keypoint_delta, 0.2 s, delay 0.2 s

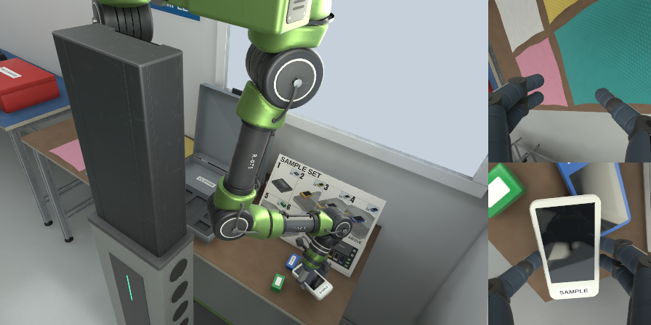R 302 915 639, 12 99 4, 78 -13 61, 60, tips 0 -38 145, 12 39 146, -12 39 146. L -457 796 1165, -27 81 52, 39 58 -71, 60, tips 0 39 146, 12 -38 147, -12 -38 147. Base. Camera 982, 5 59 81, 100 -9 0

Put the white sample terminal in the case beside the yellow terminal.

R470495552514500536509495480t500524494i500478496m500478496 L500500500498497503502503497t500500500i500500500m500500500
